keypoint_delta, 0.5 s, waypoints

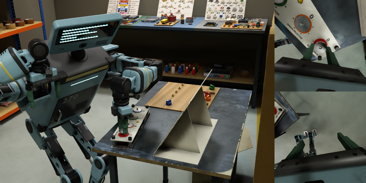R -387 512 1224, -1 100 0, -67 -1 -74, 109. L -91 703 1314, -1 100 0, 44 0 -90, 40. Base. Camera 776, -1 37 93, 100 4 0

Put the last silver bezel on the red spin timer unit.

R500500500 L500514500495499508504499491 B500500500
